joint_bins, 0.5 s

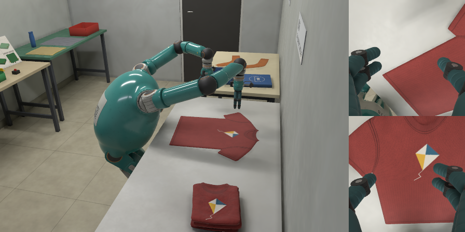R joints 136 66 -94 79 -68 93 -25, 586 -219 180, 0 0 -100, -41 -91 0, 82, tips 0 -54 146, 12 45 147, -12 45 147. L joints 136 53 -82 96 -68 92 15, 489 55 173, 0 0 -100, 52 -85 0, 82, tips 0 54 146, 12 -45 147, -12 -45 147. Torso joints 360. Base. Camera -124 -1812 997, 18 87 -46, 97 -22 -4

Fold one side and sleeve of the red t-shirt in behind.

120 120 127 116 125 122 122 109 128 139 128 128 121 128 128 121 128 135 126 116 151 131 110 218 111 128 118 128 128 134 128 128 134 128 128 128 128 128
